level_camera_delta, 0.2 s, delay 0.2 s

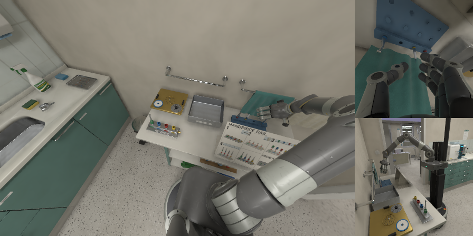R 629 701 520, -16 88 44, -98 -12 -12, 27, tips 0 -26 176, 30 24 178, 0 24 178, -30 24 178. Base. Camera 904, 0 82 57, 100 0 0

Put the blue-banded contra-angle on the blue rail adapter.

R592553494501501499500t500500500i500499500m500500500r500500500 B500500500
